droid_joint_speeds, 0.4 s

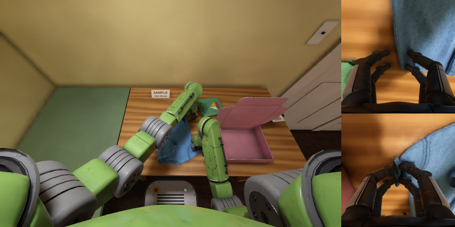R joints -8 -25 26 111 122 146 39, 347 -161 16, 0 0 -100, 0 100 0, 0, tips 18 -7 147, 18 8 146, -18 5 147, -18 -9 147. L joints -33 36 25 27 36 -109 -22, 545 -115 18, -3 0 -100, 0 100 0, 36, tips 19 26 146, 18 -26 146, -18 -25 147, -18 24 147. Torso joints 720. Base. Head 0 57. Camera 102 -1 753, 54 0 -84, 0 -100 0

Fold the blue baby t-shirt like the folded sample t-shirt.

[0.00, 0.00, 0.00, 0.00, 0.00, 0.00, 0.00, 1.00, 0.000, 0.000, 0.000, 0.000, 0.000, 0.000, 0.000, 0.000, 0.000, 0.000, 0.000, 0.000, -0.02, 0.05, -0.04, -0.03, -0.01, 0.03, 0.00, 0.82, 0.000, -0.006, -0.001, 0.000, 0.013, -0.003, 0.000, 0.015, -0.002, 0.000, -0.016, -0.002, 0.000, 0.000, 0.000, 0.000, 0.00, 0.00]
